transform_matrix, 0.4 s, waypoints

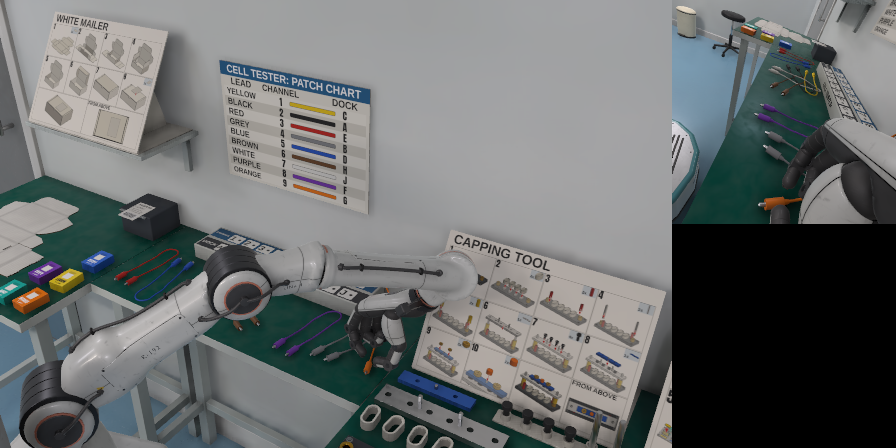R 478 -424 18, -21 12 -97, 50 86 0, 11, tips 25 44 155, 25 90 157, 9 62 105, -14 57 94, -30 56 85. Base. Camera -620 -691 983, 83 26 -49, 29 -96 -1
matrix: -0.838 0.505 -0.205 0.478 0.490 0.863 0.120 -0.424 0.238 0.000 -0.971 0.018; gripper: 0.011; thumb: 0.025 0.044 0.155; index: 0.025 0.090 0.157; middle: 0.009 0.062 0.105; ring: -0.014 0.057 0.094; little: -0.030 0.056 0.085
base: 0.000 0.000 0.000

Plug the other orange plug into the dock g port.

matrix: -0.847 0.489 -0.206 0.477 0.475 0.872 0.116 -0.423 0.237 0.000 -0.972 -0.006; ring: -0.014 0.058 0.093
